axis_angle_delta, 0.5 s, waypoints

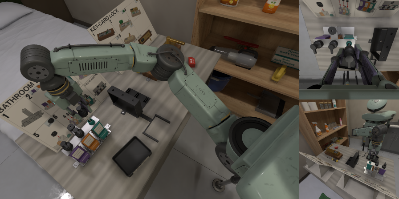R 672 327 1004, 0 -1 -100, 33 -94 1, 29. Base. Camera 258 271 1509, 48 -28 -83, -61 -79 -9

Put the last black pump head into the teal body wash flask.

position: 0.0 0.0 -5.8; rotation: 0.44 0.89 -0.07 0.2; gripper: 2.3
base: 0.0 0.0 0.0
